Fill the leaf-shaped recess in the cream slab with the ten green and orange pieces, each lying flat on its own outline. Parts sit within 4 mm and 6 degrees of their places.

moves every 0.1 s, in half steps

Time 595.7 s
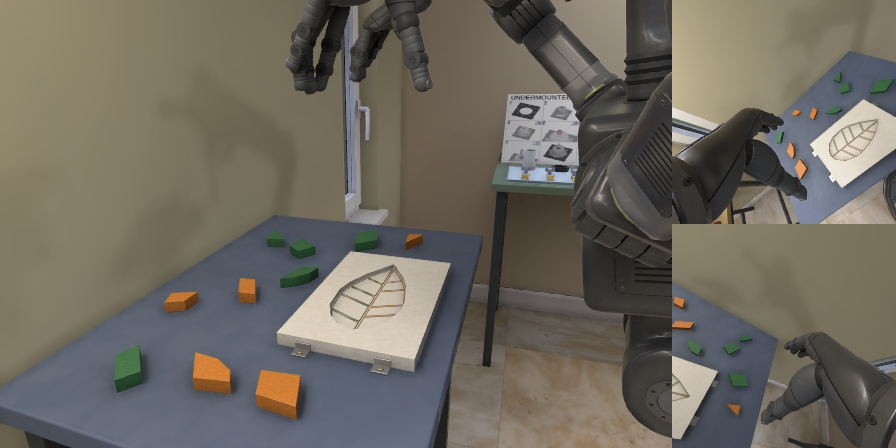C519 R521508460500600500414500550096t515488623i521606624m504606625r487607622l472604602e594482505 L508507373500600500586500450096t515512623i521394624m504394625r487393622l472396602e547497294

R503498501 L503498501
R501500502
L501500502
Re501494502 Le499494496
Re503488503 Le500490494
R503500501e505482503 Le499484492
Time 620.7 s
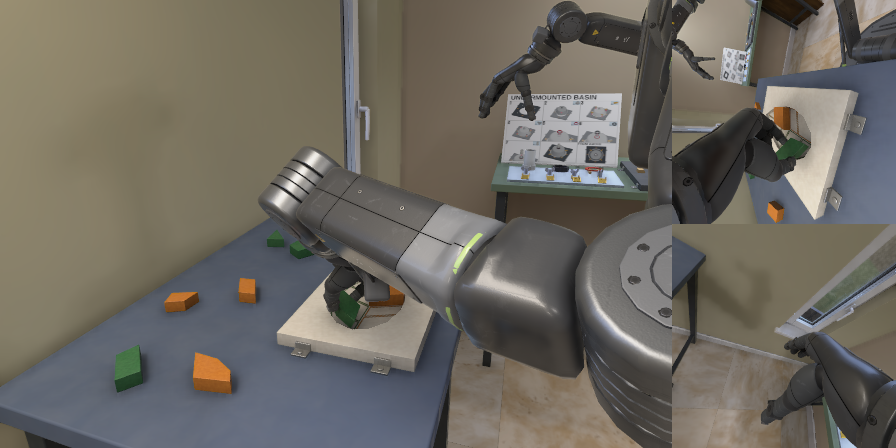C519 R600535533500600500424500564096t515488623i521606624m504606625r487607622l472604602e695505510 L501576388470587539421500439010t515471624i515435625m507455562r490457556l478458551e542533297

L498514501
L497512499
L499512498
L497512499
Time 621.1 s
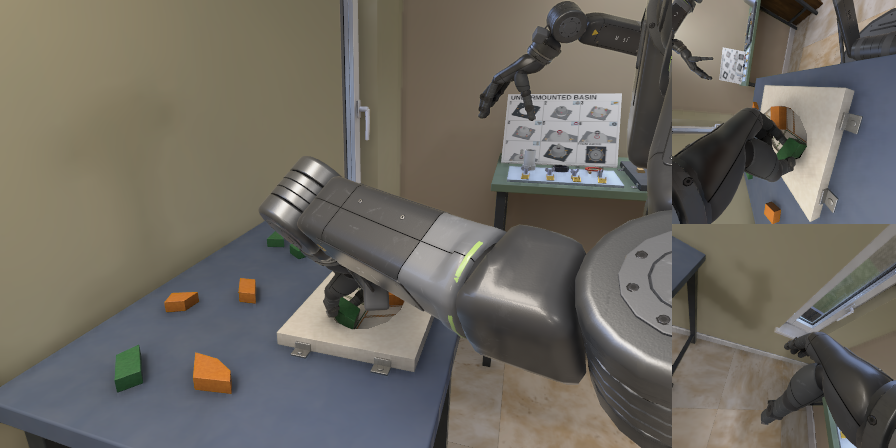C519 R600535534500600500424500564096t515488623i521606624m504606625r487607622l472604602e695505510 L501578388470587539421500439010t514470624i515435625m507455562r490457556l478458551e542534298

L497510499
hold
hold
L498500501
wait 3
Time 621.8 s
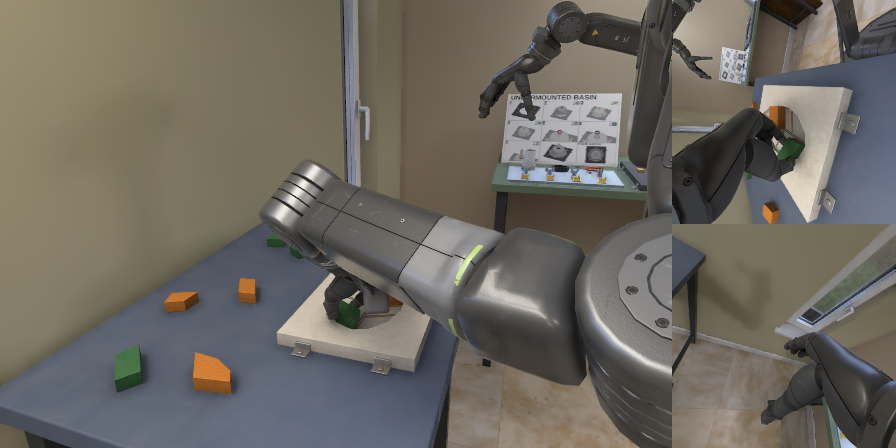C519 R600535533500600500424500564096t515488623i521606624m504606625r487607622l472604602e695505510 L501579388470587539421500439010t514470624i515435625m507455562r490457556l478458551e542535298

hold
L498500501
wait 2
Lr499499500
Lt501496499i501504499
Lt500501500i500499500r500501500
Lr501501500
Lt500502500i500499500
Lt500502500i500498500
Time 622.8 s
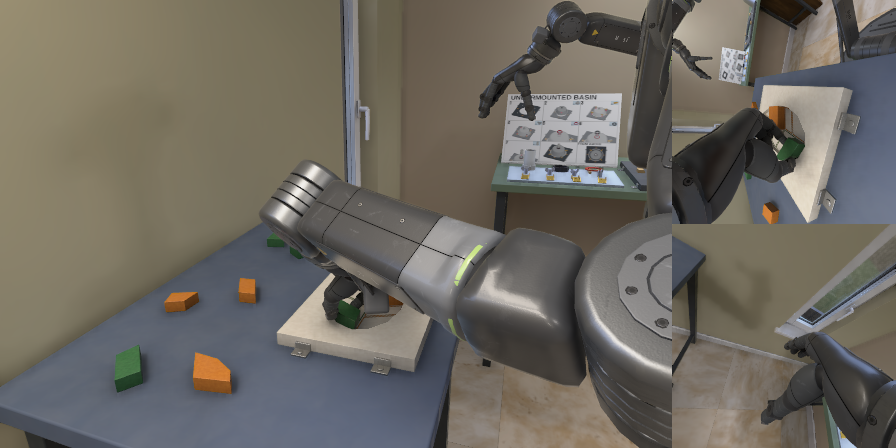C519 R600535533500600500424500564096t515488623i521606624m504606625r487607622l472604602e695505510 L501579388470587539421500439013t514472624i515433625m507455562r491458556l478458551e542535298

Lt500504500i500497500
Lt501509500i500491500m500501505r499501502l500500503
Lt501511500i500490500m500502507r499502506l500501503
Lm500502508r499500505l501502506
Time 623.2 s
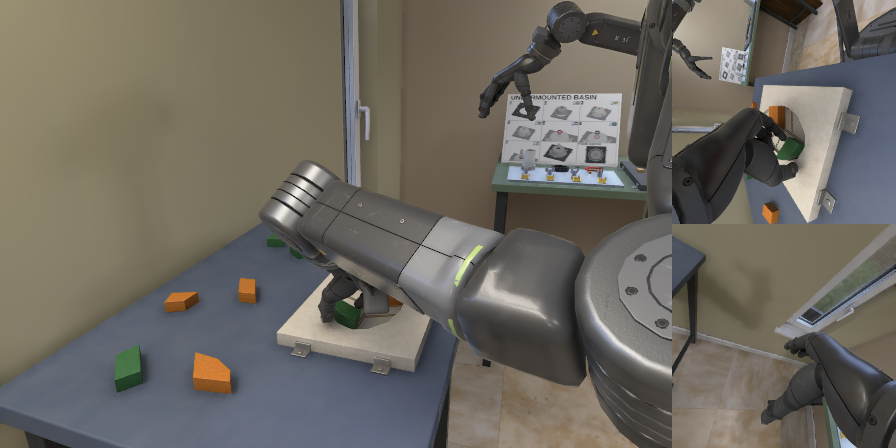C519 R600535533500600500424500564096t515488623i521606624m504606625r487607622l472604602e695505510 L501579388470587539421500439026t515482624i515424625m507457568r490459560l478459553e542535298

Lm499500506r500501503l500501503
Lm499499505r500500502
Lr500500502l500500502
L498492501r500500502
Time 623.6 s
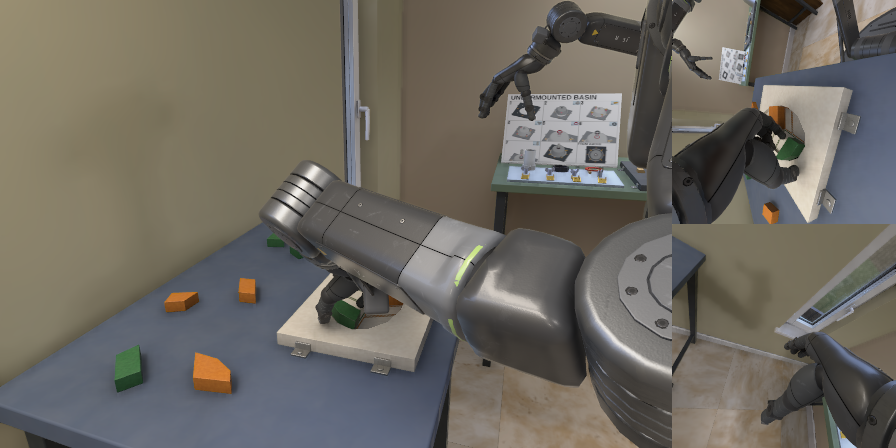C519 R600535533500600500424500564096t515488623i521606624m504606625r487607622l472604602e695505510 L501579388470587539421500439030t515485624i515422625m506456574r490459563l478460557e542535298

L498480501r500500502
L496470501499494498500r500500502l500500502
L492468502497486497500r500500502
L487476504496474495500
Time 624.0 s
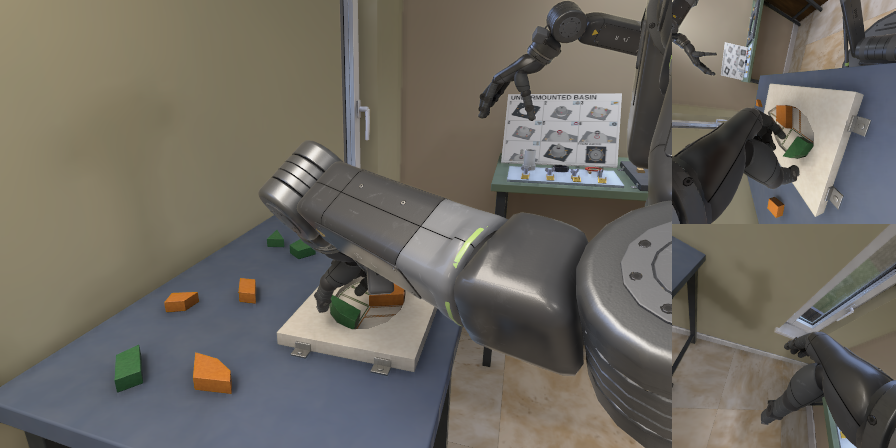C519 R600535533500600500424500564096t515488623i521606624m504606625r487607622l472604602e695505510 L501574388469588536424500435030t515485624i515422625m506456574r490459565l478460559e541533297

L478488509494466496500l501501501
L470496512494460494500
L461498515496458493500
L455498517495456491500
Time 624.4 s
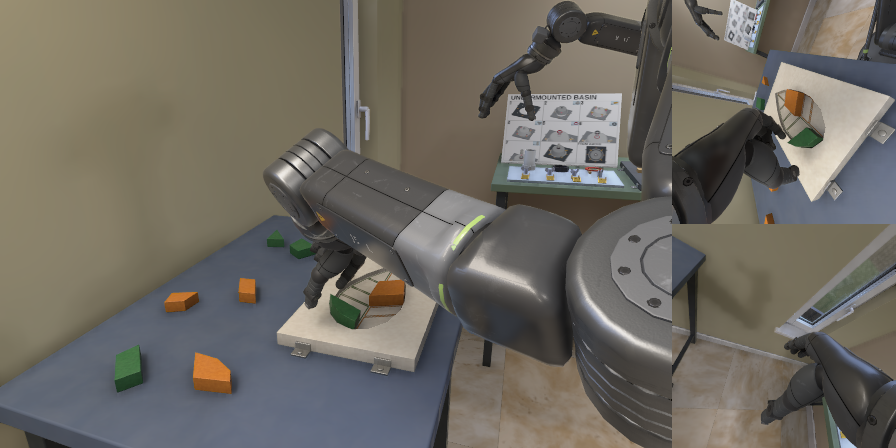C519 R600535533500600500424500564096t515488623i521606624m504606625r487607622l472604602e695505510 L496573389465590526440500420030t515485624i515422625m506456574r490459566l479461560e540533298

L453500517495456491500
L453500517495458491500
L454500515497458490500
L454498515498458492500
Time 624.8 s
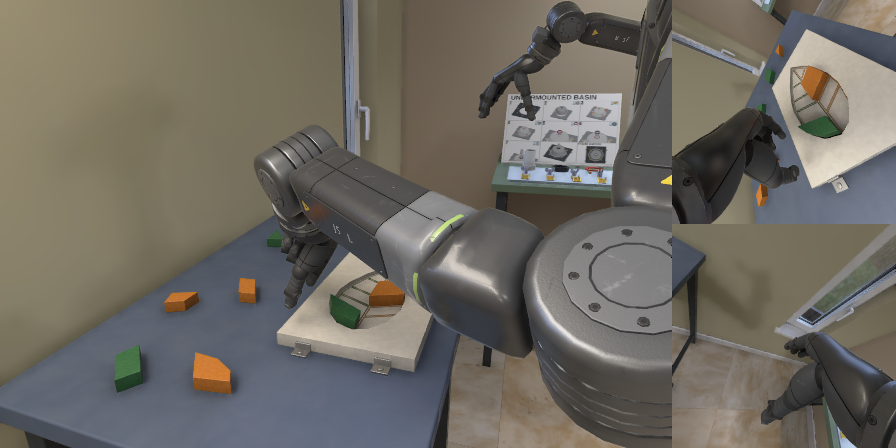C519 R600535534500600500424500564096t515488623i521606624m504606625r487607622l472604602e695505510 L486573392466593512468501405030t515485624i515422625m506456574r490459566l479461560e537535302

L455498517499458492500
L454498515499458492500
L454500515499458490500
L454498515499456490500
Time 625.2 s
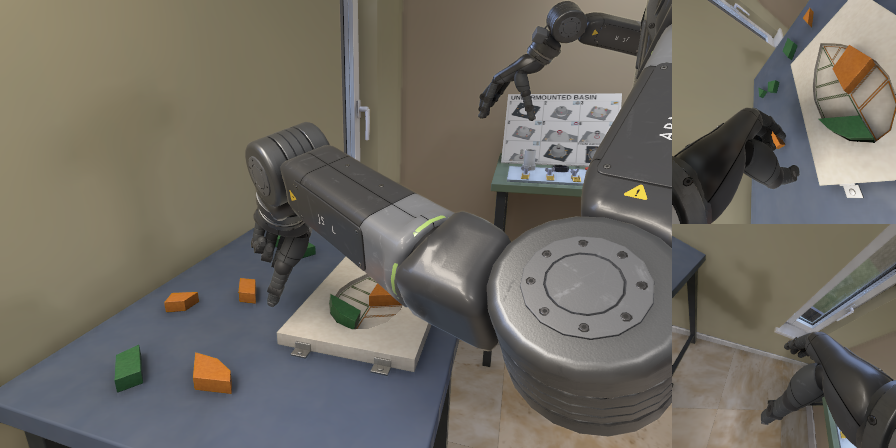C519 R600535534500600500424500564096t515488623i521606624m504606625r487607622l472604602e695505510 L478573394470595503495501400030t515485624i515422625m506456574r490459566l479461560e535538308

L452500515501456491500
L452498515501458491500
L454500513501458491500
L454498513501458491500
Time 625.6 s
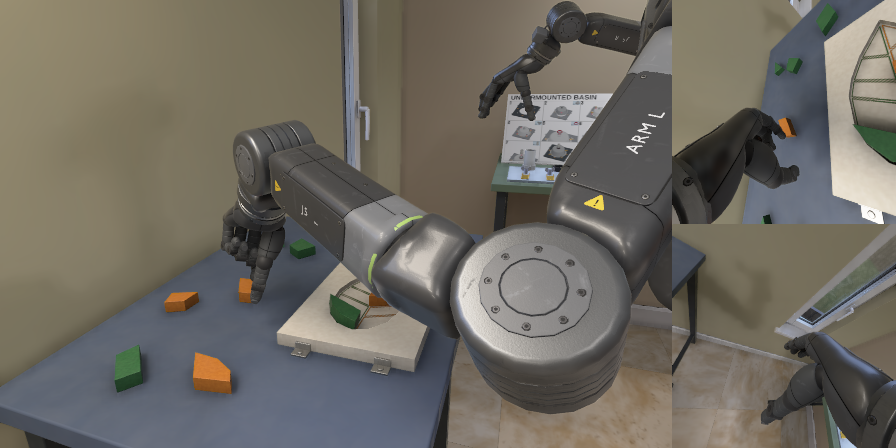C519 R600535534500600500424500564096t515488623i521606624m504606625r487607622l472604602e695505510 L471573397475597496519501402030t515485624i515422625m506456574r490459566l479461560e531542315

L454500513504458492500
L452500513504458492500
L454498513506458492500
L454498513506458492500
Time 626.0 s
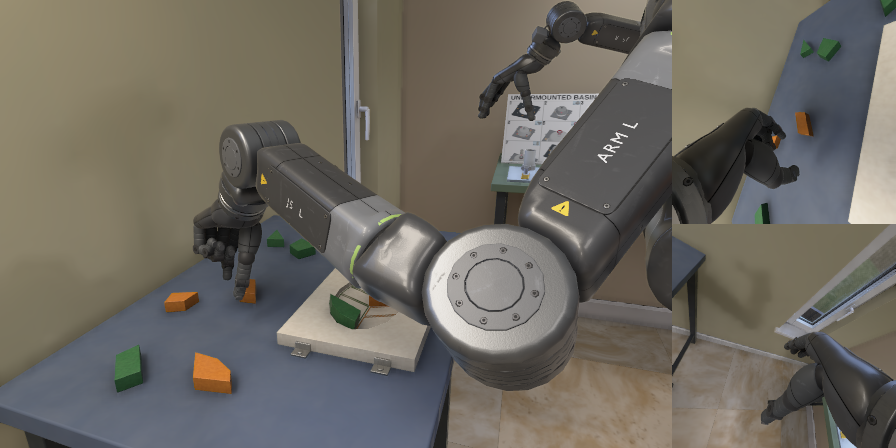C519 R600535534500600500424500564096t515488623i521606624m504606625r487607622l472604602e695505510 L461573399484598493548502412030t515485624i515422625m506456574r490459566l479461560e529544323

L453498511506458492500
L454500513504458494500
L454500513504458494500
L454500513506458494500
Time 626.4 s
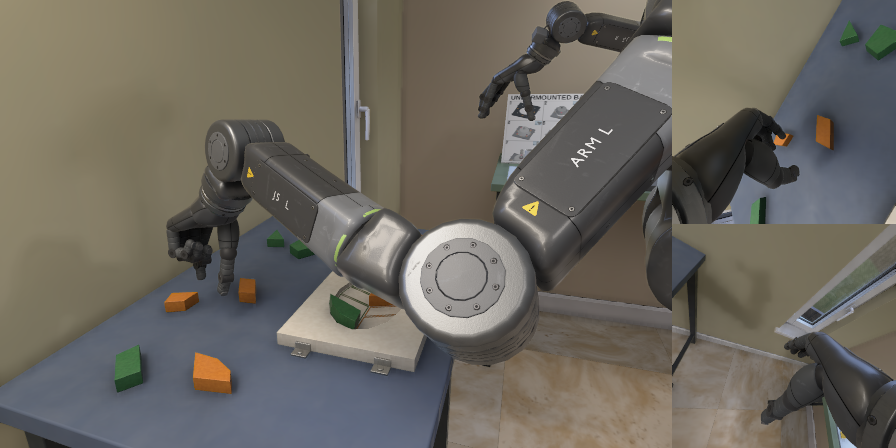C519 R600535534500600500424500564096t515488623i521606624m504606625r487607622l472604602e695505510 L453573402490599493570502429030t515485624i515422625m506456574r490459566l479461560e526546332

L453498511509458495500
L455500510509458495500
L455502510507458496500
L457506510508458498500
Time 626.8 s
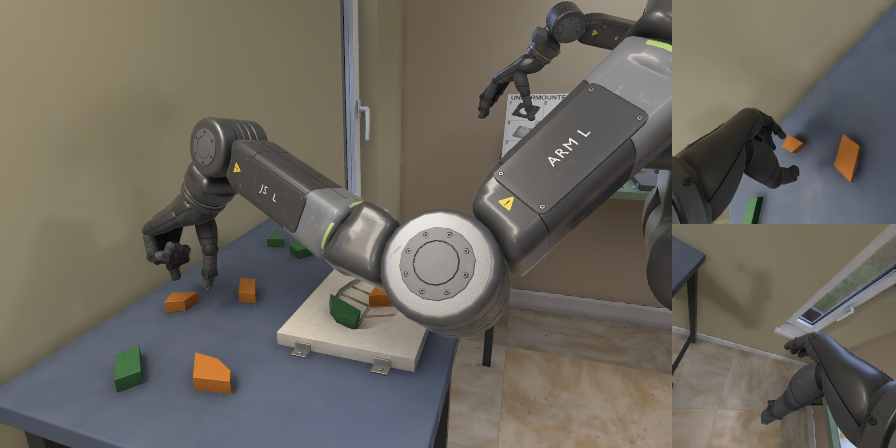C519 R600535534500600500424500564096t515488623i521606624m504606625r487607622l472604602e695505510 L446573404495600496585502448030t515485624i515422625m506456574r490459566l479461560e523546341

L463514508508458498500
L470520505508462499500
L478518503506468500500
L488512502504480501500
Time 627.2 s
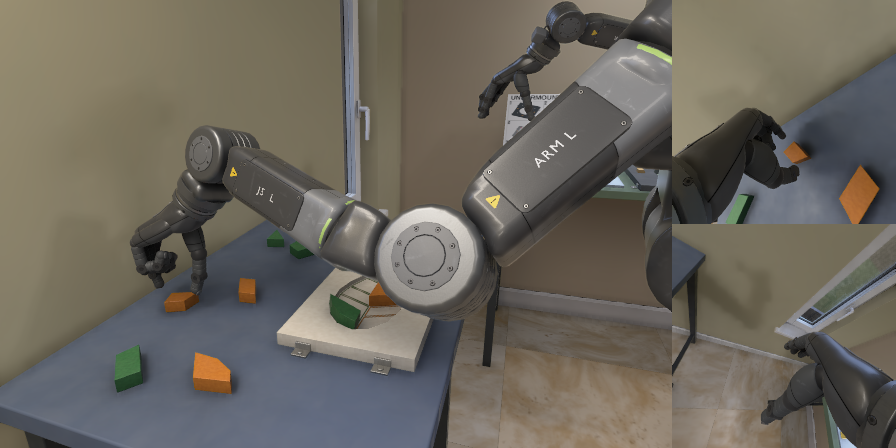C519 R600535534500600500424500564096t515488623i521606624m504606625r487607622l472604602e695505510 L439577405497600500596503472030t515485624i515422625m506456574r490459566l479461560e523547348

L496506499502490499500
hold
L499500498
hold
L499502498t500497500i500503500
L499512498500496500500t500495500i500505500
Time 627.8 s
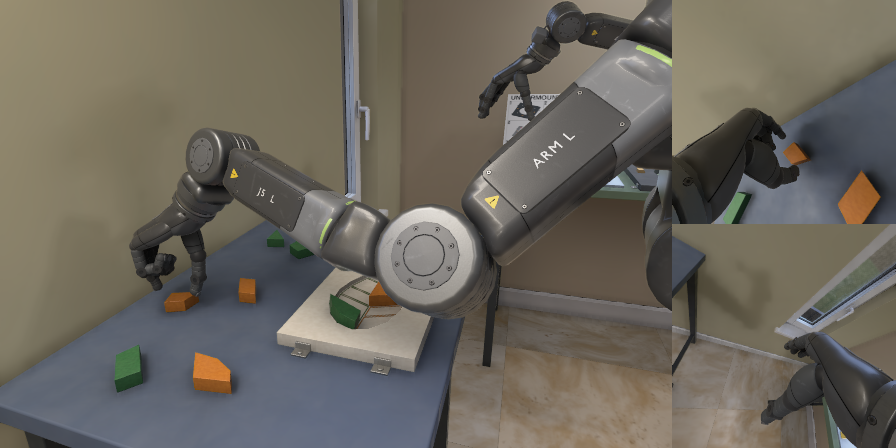C519 R600535534500600500424500564096t515488623i521606624m504606625r487607622l472604602e695505510 L439577405497600501597503475030t515484624i515422625m506456574r490459566l479461560e523547349

L499520498500494500500
L499524498500494500500t500496500i500505500
L499520498t500496500i500505500
hold
